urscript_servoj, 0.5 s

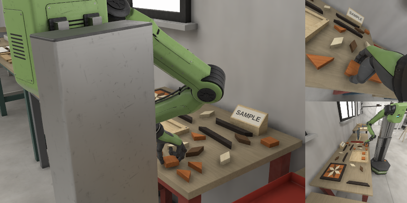R joints -46 39 112 -87 140, 109 -440 28, 4 -3 -100, -43 -90 1, 47, tips 15 16 125, 23 78 125, 6 78 125, -10 40 58. Torso joints 888. Base. Camera -685 408 683, 67 -65 -34, -70 -71 -4
servoj([-0.8091, 0.6771, 1.9558, -1.5252, 2.4446])
rq_move(129)
set_thumb([0.015, 0.016, 0.125])
set_index([0.023, 0.078, 0.125])
set_middle([0.006, 0.078, 0.125])
set_ring([-0.010, 0.040, 0.058])
set_torso([0.888])
set_base([0.000, 0.000, 0.0000])

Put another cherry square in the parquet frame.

servoj([-0.6875, 0.7891, 2.0209, -1.7392, 2.3324])
rq_move(168)
set_thumb([0.015, 0.028, 0.123])
set_index([0.023, 0.073, 0.125])
set_middle([0.006, 0.071, 0.124])
set_ring([-0.010, 0.041, 0.057])
